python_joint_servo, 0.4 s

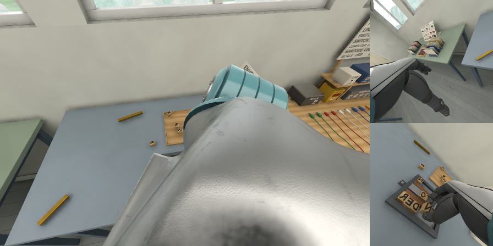R joints 17 53 -95 134 -7 -112 149, 147 -279 67, 0 0 -100, 50 -86 0, 23, tips 15 28 124, 24 66 125, 6 66 125. L joints 34 50 -7 132 52 -107 37, 407 309 380, 0 0 -100, -100 0 0, 96, tips 15 12 123, 21 -106 124, 4 -106 125. Torso joints 494. Base. Head -70 51. Camera 48 -72 686, 22 -60 -77, -94 -34 0
right.servo_j([0.294, 0.930, -1.660, 2.336, -0.122, -1.961, 2.598])
right.gripper.move(0.023)
right.move_thumb(0.015, 0.028, 0.124)
right.move_index(0.024, 0.066, 0.125)
right.move_middle(0.006, 0.066, 0.125)
left.servo_j([0.587, 0.875, -0.126, 2.307, 0.899, -1.871, 0.646])
left.gripper.move(0.096)
left.move_thumb(0.015, 0.012, 0.123)
left.move_index(0.021, -0.106, 0.124)
left.move_middle(0.004, -0.106, 0.125)
torso.move(0.494)
base.move(0.000, 0.000, 0.000)
head.move(-1.219, 0.883)

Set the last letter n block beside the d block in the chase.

right.servo_j([0.278, 0.917, -1.660, 2.268, -0.133, -1.905, 2.608])
right.gripper.move(0.009)
right.move_thumb(0.015, 0.040, 0.121)
right.move_index(0.023, 0.060, 0.124)
right.move_middle(0.006, 0.060, 0.123)
